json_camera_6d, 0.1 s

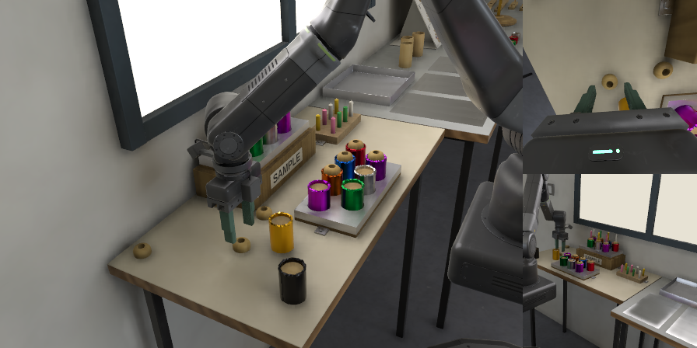R -41 101 941, 7 86 50, 52 -46 72, 52. Base. Camera 607, -7 -86 -50
{"arm": {"position": [-0.041, 0.101, 0.941], "rotation": [-0.850, -0.215, 0.480, 0.522, -0.459, 0.719], "gripper": 0.052}, "base": [0.000, 0.000, 0.000]}

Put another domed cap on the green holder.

{"arm": {"position": [-0.040, 0.108, 0.946], "rotation": [-0.850, -0.216, 0.480, 0.522, -0.458, 0.719], "gripper": 0.052}, "base": [0.000, 0.000, 0.000]}
